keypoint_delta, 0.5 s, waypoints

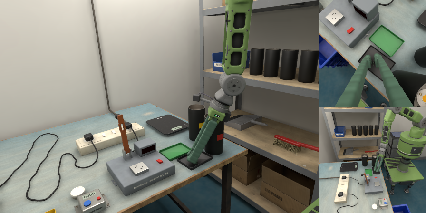R 97 474 746, -42 91 7, 17 0 99, 10. Camera 502, -2 33 94, 100 7 0

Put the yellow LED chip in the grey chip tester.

R503500500500500505499500496
